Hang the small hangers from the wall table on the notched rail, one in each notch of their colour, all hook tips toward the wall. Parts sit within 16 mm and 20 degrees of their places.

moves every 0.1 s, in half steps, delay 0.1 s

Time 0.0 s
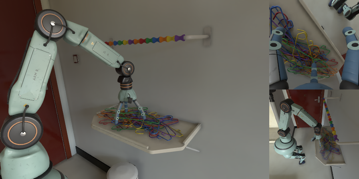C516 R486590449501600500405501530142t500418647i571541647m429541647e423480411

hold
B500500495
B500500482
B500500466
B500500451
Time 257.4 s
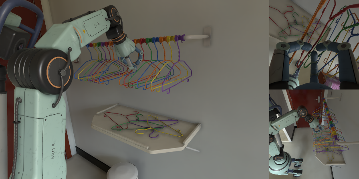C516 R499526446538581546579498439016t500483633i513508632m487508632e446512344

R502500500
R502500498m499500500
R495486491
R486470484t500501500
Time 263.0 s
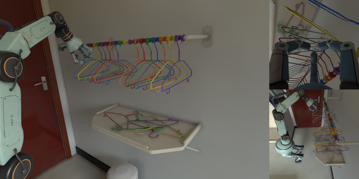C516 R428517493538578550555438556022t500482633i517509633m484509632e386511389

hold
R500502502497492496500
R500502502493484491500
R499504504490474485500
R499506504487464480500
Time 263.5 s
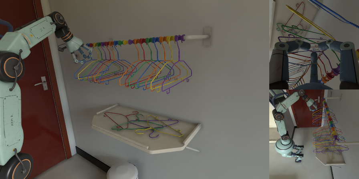C516 R428517493537578550549437561022t500482633i517509633m484509632e386511389

R499510506483456476500
R501512508481452473500
R502512512483456478500
R504510517482460481500
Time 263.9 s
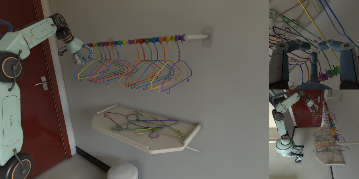C516 R428519495535577552516440578022t500482633i517509633m484509632e386511389

R504508519484470486500
R504506517487480490500
hold
R502500502
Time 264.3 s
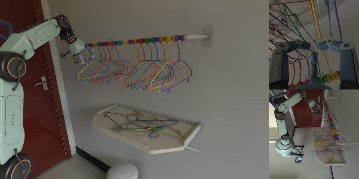C516 R429521499532580551490449586022t500482633i517509633m484509632e387512394

R500500500500500500500
hold
hold
R500498500496494497500
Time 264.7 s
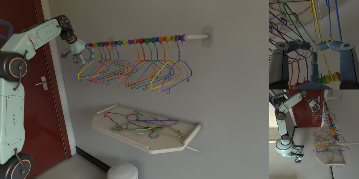C516 R429521499532580551489450586022t500482633i517509633m484509632e387512395

R498498502493488493500
R495496507487482488500
R495494509482476483500
R494496511480472481500
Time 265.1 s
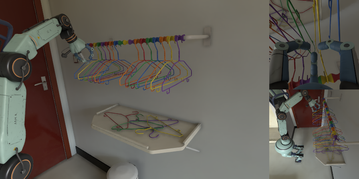C516 R428520500532582548476458587022t500482633i517509633m484509632e387513397

R492494511480470481500
R492494511478470481500
R494496511478470481500
R494500513478470481500
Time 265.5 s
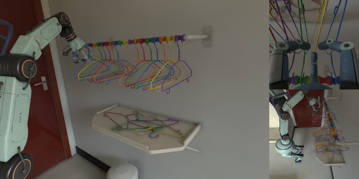C516 R427519502534584542452477585022t500482633i517509633m484509632e388515405

R496502516480472481500
R499510520482474483500
R503518521485480488500
R508524517491488493500
